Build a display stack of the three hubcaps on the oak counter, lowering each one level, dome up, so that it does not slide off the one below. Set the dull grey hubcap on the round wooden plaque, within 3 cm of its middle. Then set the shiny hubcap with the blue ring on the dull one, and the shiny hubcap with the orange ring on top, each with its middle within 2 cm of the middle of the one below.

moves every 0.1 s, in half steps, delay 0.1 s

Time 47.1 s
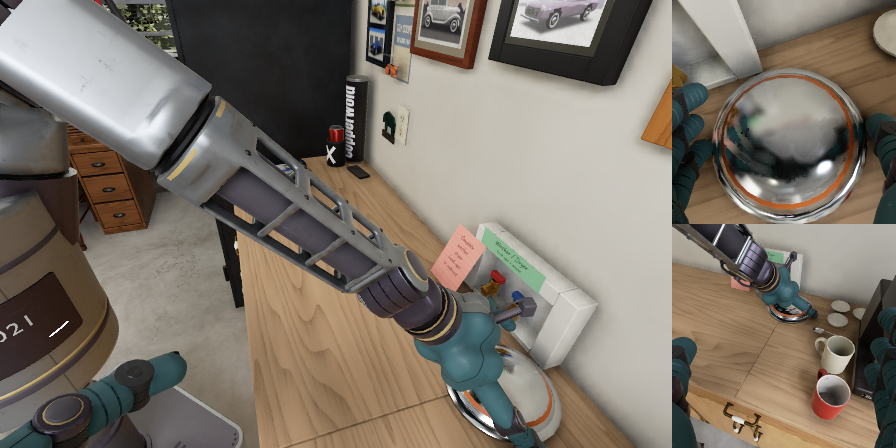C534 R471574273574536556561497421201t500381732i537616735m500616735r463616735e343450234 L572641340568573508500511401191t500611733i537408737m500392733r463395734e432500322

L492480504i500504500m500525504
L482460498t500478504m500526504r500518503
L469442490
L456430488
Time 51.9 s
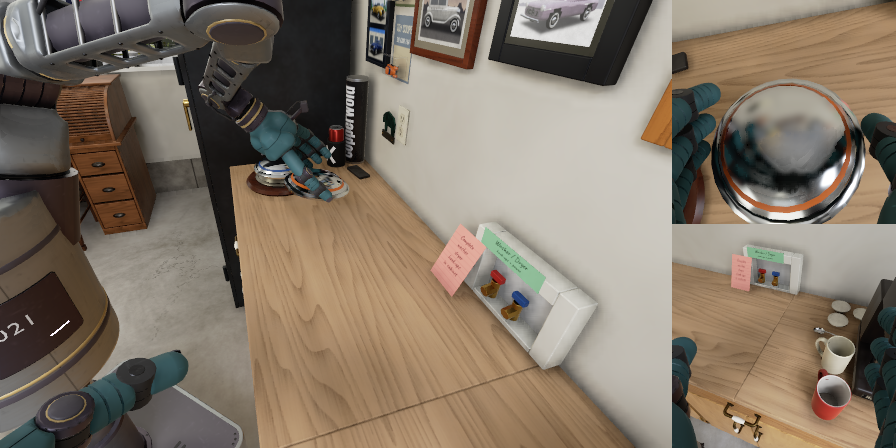C534 R471574273574536556561497421201t500381732i537616735m500616735r463616735e343450234 L478609486565573521519511403172t500606732i537417737m500406735r463394733e465497378

L439494594502492501500e525522600
L440494592502492501500e519522600
L439494592502490501500e512522600
L440494592502490501500e507522597
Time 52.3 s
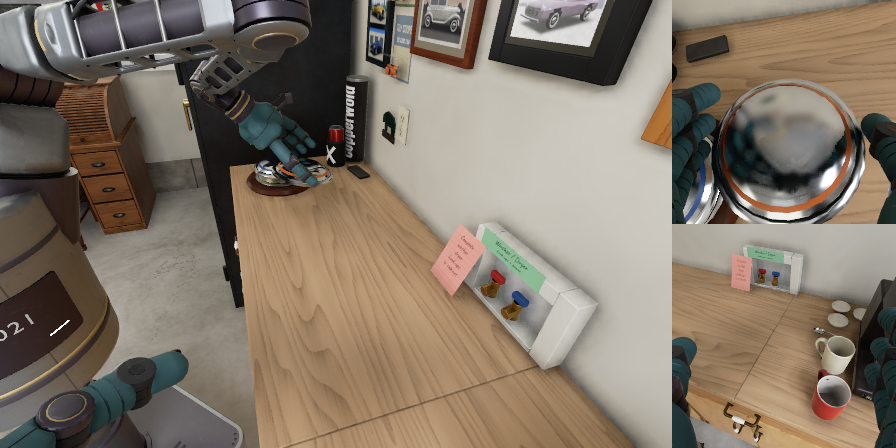C534 R471574274574536556561497421201t500381732i537616735m500616735r463616735e343450234 L466609507564573525525511404172t500606732i537417737m500406735r463394733e469502403

L440494592502490501500e501524597
L439496592501492503500e497522597
L441494593501492503500e490520598
L441494593502492501500e484520598
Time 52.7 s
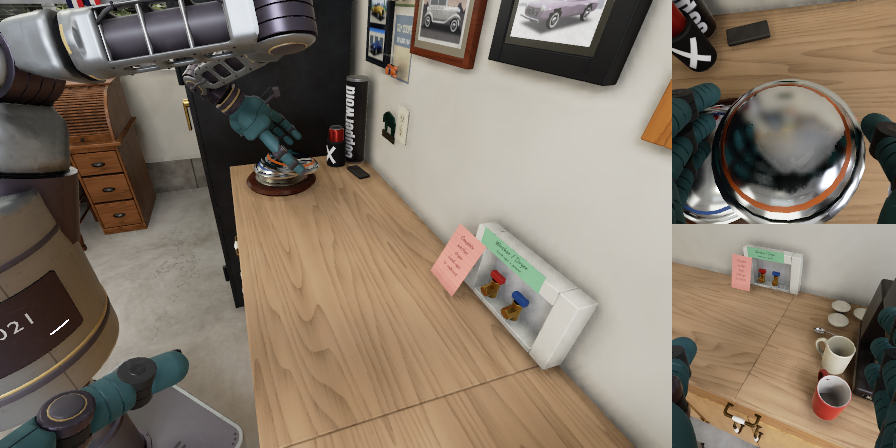C534 R472574274574536556561497421201t500381732i537616735m500616735r463616735e344449234 L452609530562573528530511405172t500606732i537417737m500406735r463394733e469506427

L443498589502492501500t500478504m500511502r500530505e482524589
L448500578e482524576
L457504564504494501500e483522560
L467516546e487526542
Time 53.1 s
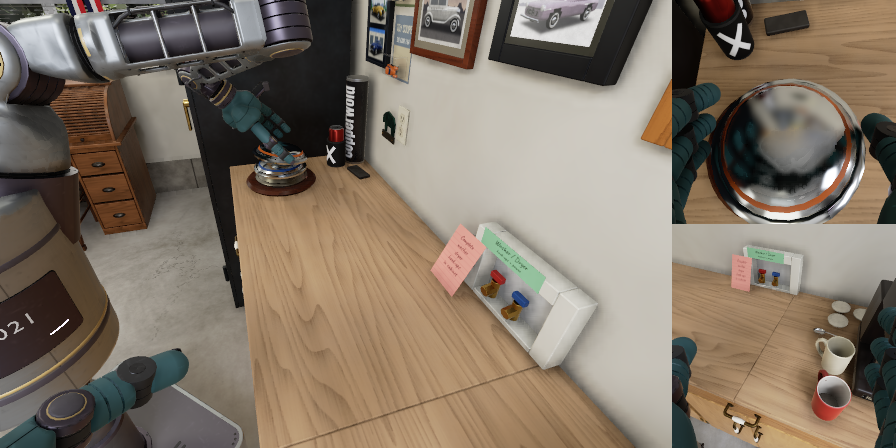C534 R471574274574536556561497421201t500381732i537616735m500616735r463616735e343450234 L442610546561573530533511406172t500607732i537417737m500406735r463394733e465511446

L477520533e491526529
L486526517e496526513
L494522506e499520502
L496524499e502520494
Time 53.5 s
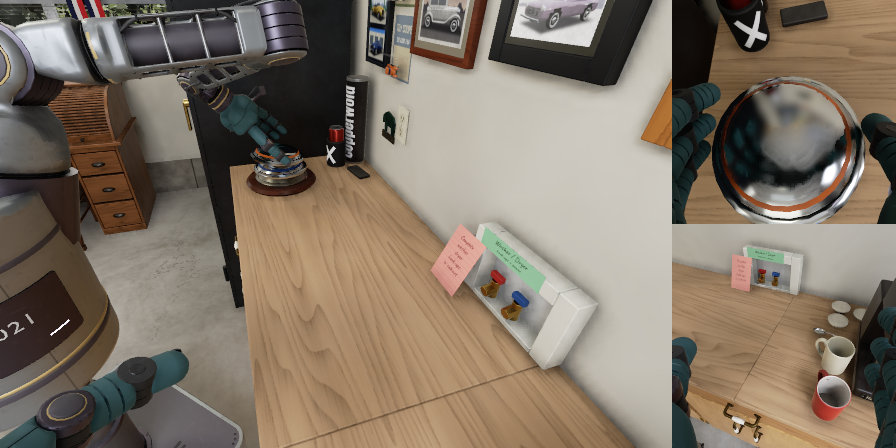C534 R471574273574536556561497421201t500381732i537616735m500616735r463616735e343450234 L440616550562572531533512406172t500607732i537417737m500406735r463394733e463516453

L497518497
L499512497497498503500
L499510497
hold
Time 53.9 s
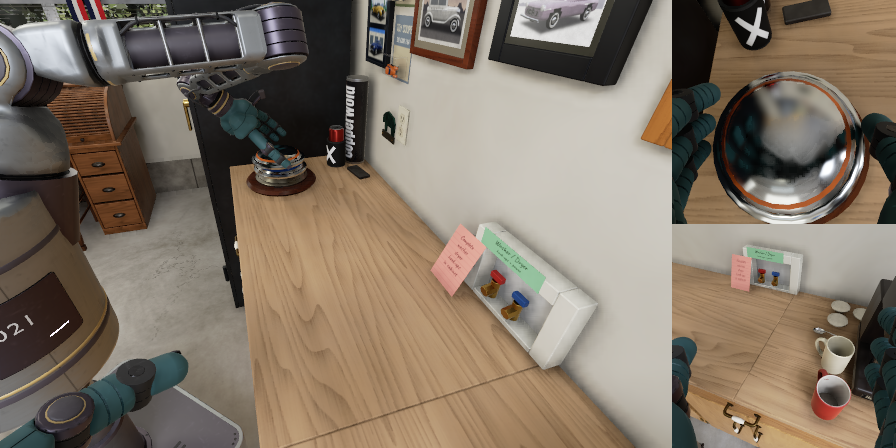C534 R471574273574536556561497421201t500381732i537616735m500616735r463616735e343450234 L440617550562572532533513407173t500607732i537417737m500406735r463394733e463517452

hold
Lt500484504m500508501r500522504
L499508497t500495502m500503501r500507502
Lt500501500m500499500r500499500
Lt500501500i500498500r500499500
L499508497494500500500t500501500i500497500m500497500r500499500
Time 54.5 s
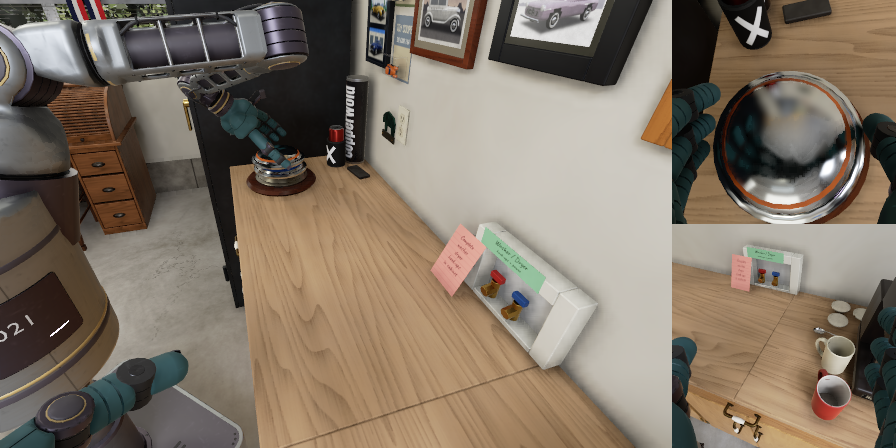C534 R471574273574536556561497421201t500381732i537616735m500616735r463616735e343450234 L440617550561572533533514407175t500609732i537416737m500405735r463392733e463517451

L499502497t500502500i500496500m500497500r500499500
L497482497t500504500i500491500m500492501r500496501
L497456497t500506500i500479499m500486500r500493501e499472497
L493428496t500508501i500475499m500486501r500488499e501458490
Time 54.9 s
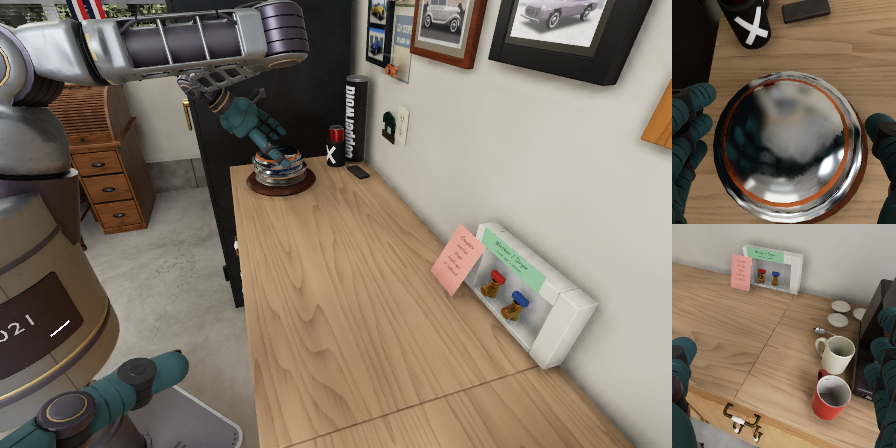C534 R472574274574536556561497421201t500381732i537616735m500616735r463616735e343450234 L439611550561573531534512407192t500614732i537400737m500394735r463385734e463514451

L482412490t500511498i500479497m500481497r500486495e499448489
L457414478t500514494i500478492m500482493r500485491e493452502
L436422469t500517490i500479489m500482490r500486490e489460513
L427434464t500519487i500482489m500485490r500483488e486472525
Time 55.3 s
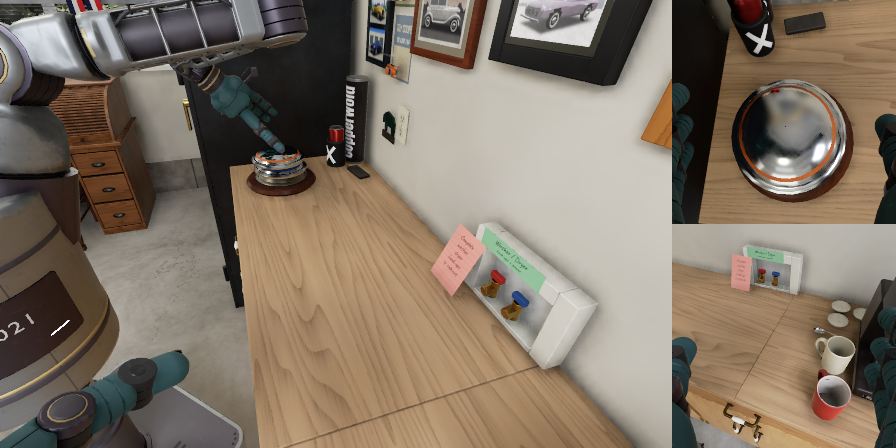C534 R472574273574536556561497421201t500381732i537616735m500616735r463616735e343450234 L432596546560573532534512407202t500627727i537376730m500375729r463369726e462504451

L429446465t500519485i500480487m500481487r500482489e482468530
L436456469t500519485i500482489m500482489e473438533
L447466475t500513489e463416532
L469478486498502499500t500506494e474438517
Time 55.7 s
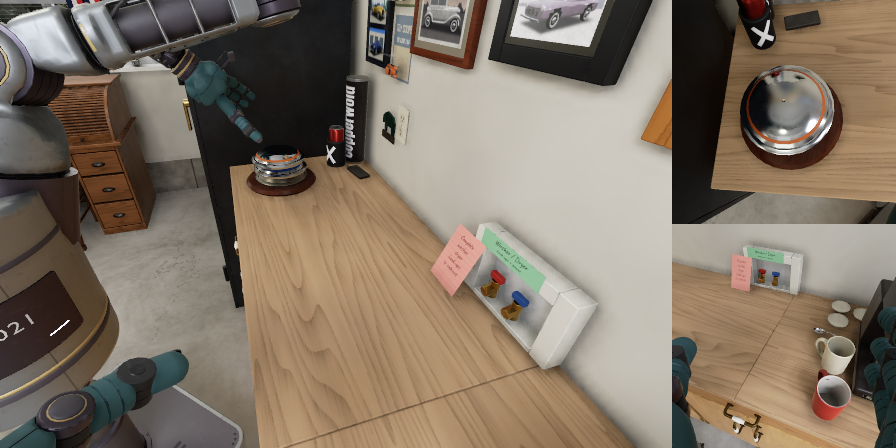C534 R471574274574536556561497421201t500381732i537616735m500616735r463616735e343450234 L418585539561572532534512407202t500649710i537353716m500353715r463352715e456492457

L487492494
hold
hold
hold
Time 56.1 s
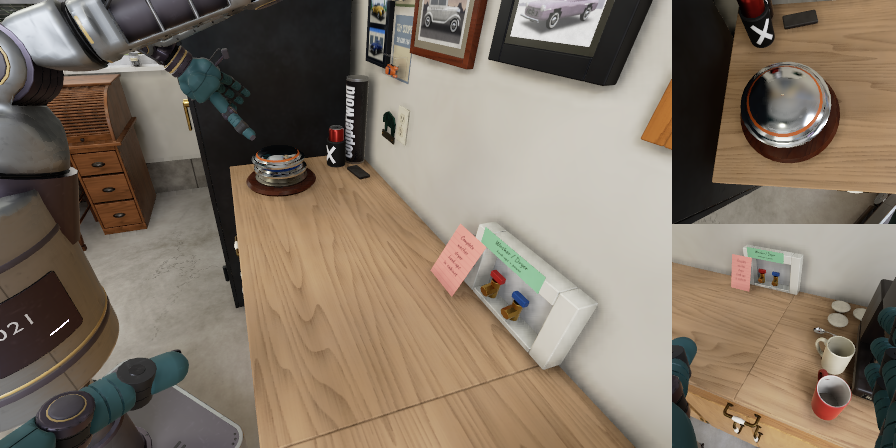C534 R472574274574536556561497421201t500381732i537616735m500616735r463616735e343450234 L418586539561573531534512406202t500649709i537353715m500352715r463352715e455489458

hold
L494496498
L495498496
hold
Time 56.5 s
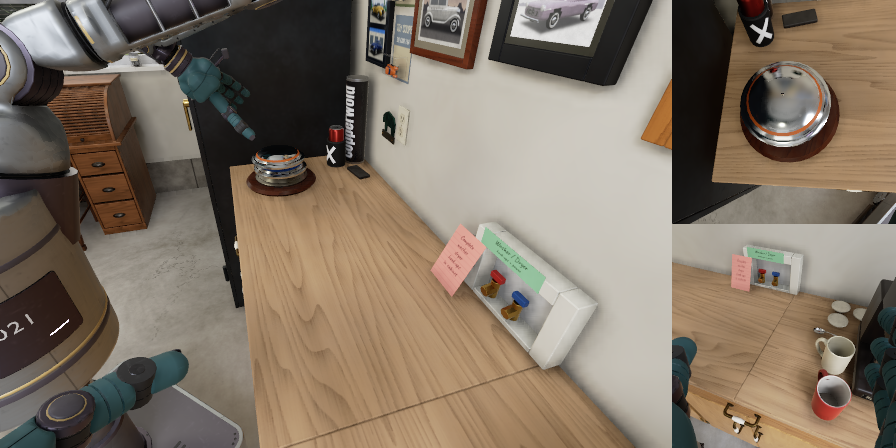C534 R471574273574536556561497421201t500381732i537616735m500616735r463616735e343450234 L417586538561573531533511406202t500649709i537353715m500352715r463352715e455489458

hold
hold
L496496499
hold
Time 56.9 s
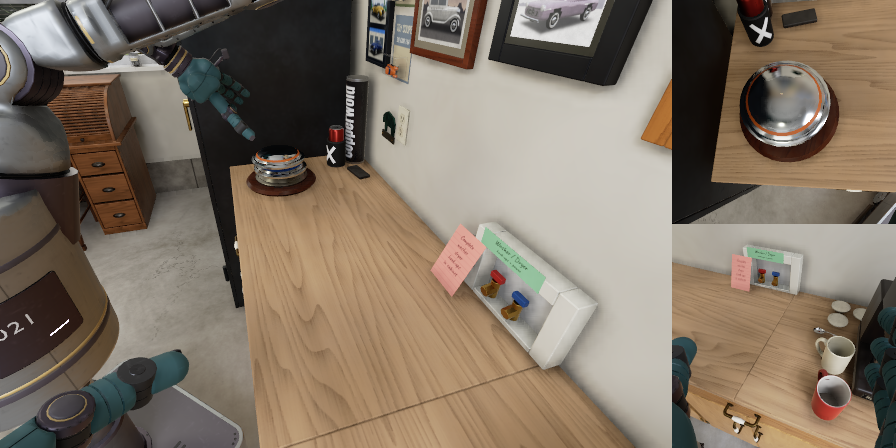C534 R471574273574536556561497421201t500381732i537616735m500616735r463616735e343450234 L417586538561573531533511406202t500649709i537353715m500352715r463352715e455489458

hold
hold
hold
hold
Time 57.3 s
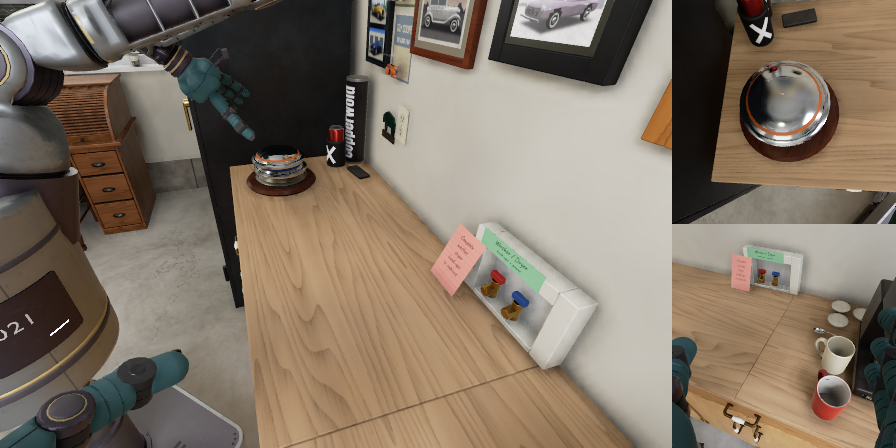C534 R471574273574536556561497421201t500381732i537616735m500616735r463616735e343450234 L417586538561573531533511406202t500649709i537353715m500352715r463352715e455489458

done
